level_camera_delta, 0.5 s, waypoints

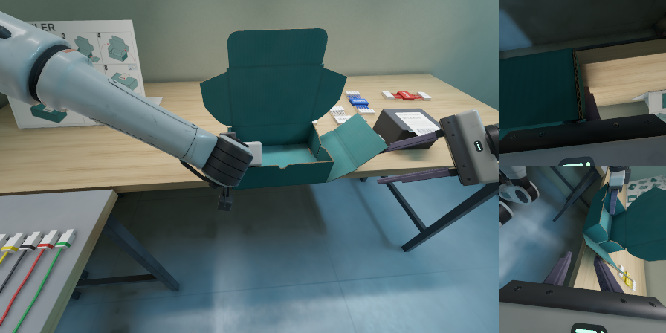R 301 326 316, -71 64 29, -22 -59 78, 56. L -51 357 405, -7 62 78, -100 0 -9, 9. Base. Head 1 46. Camera 1159, 0 72 70, 100 0 0

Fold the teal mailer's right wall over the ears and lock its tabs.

R482477516532485478501 L502504498500501500491 B500500500 E501500
